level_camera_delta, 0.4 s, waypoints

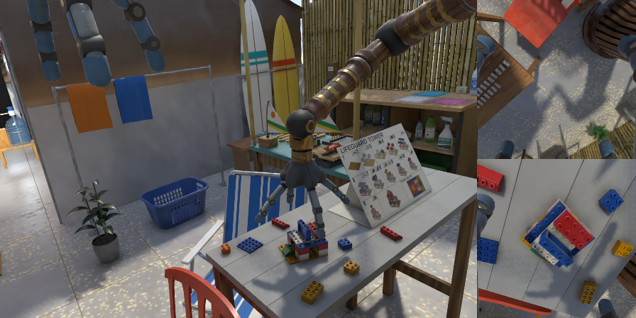R 151 507 884, 0 100 0, 24 0 -97, 195, tips 0 -110 179, 144 0 159, 0 109 179, -144 0 159. L -201 8 395, 0 100 0, 78 0 63, 195, tips 0 110 179, 110 0 179, 0 -110 179, -110 0 179. Base. Camera 642, -3 33 94, 100 10 0

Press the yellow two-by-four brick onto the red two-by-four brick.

R498500478500508500481t500513500i502500498m500489500r498500498 L500500500 B500500500
